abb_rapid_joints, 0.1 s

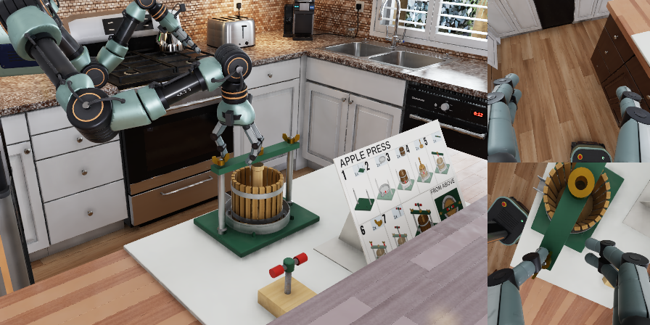R joints 25 48 86 54 -107 40, 509 -490 252, 9 11 -99, 75 -66 -1, 49, tips 0 -37 146, 12 30 147, -12 30 147. L joints 26 5 121 3 -104 92, 596 261 366, 68 3 -74, 1 -100 -3, 126, tips 0 75 145, 12 -74 147, -12 -74 147. Torso joints 927. Base. Camera 131 -1553 746, 31 85 -42, 94 -35 0
T_ROB_R: MoveAbsJ [24.7,48.4,86.1,54.1,-107.0,40.5], vmax, fine, tool0;
T_ROB_R: g_MoveTo 49.5;
T_ROB_R: Set_thumb [0.0,-36.8,145.9];
T_ROB_R: Set_index [11.5,29.8,146.5];
T_ROB_R: Set_middle [-11.5,29.9,146.9];
T_ROB_L: MoveAbsJ [26.0,5.2,120.8,3.5,-104.1,91.6], vmax, fine, tool0;
T_ROB_L: g_MoveTo 126.1;
T_ROB_L: Set_thumb [0.0,75.1,145.5];
T_ROB_L: Set_index [11.5,-74.0,146.6];
T_ROB_L: Set_middle [-11.5,-74.0,146.6];
Set_torso [926.9];
Set_base [0.0,0.0,0.0];

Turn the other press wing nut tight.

T_ROB_R: MoveAbsJ [23.7,51.4,84.2,56.4,-104.9,38.6], vmax, fine, tool0;
T_ROB_R: g_MoveTo 43.9;
T_ROB_R: Set_thumb [0.0,-30.7,145.9];
T_ROB_R: Set_index [11.5,30.4,146.7];
T_ROB_R: Set_middle [-11.5,30.0,146.8];
T_ROB_L: MoveAbsJ [25.9,4.8,121.1,3.1,-104.3,91.3], vmax, fine, tool0;
T_ROB_L: Set_index [11.5,-74.1,146.5];
T_ROB_L: Set_middle [-11.5,-74.1,146.5];
Set_base [0.1,0.1,0.1];
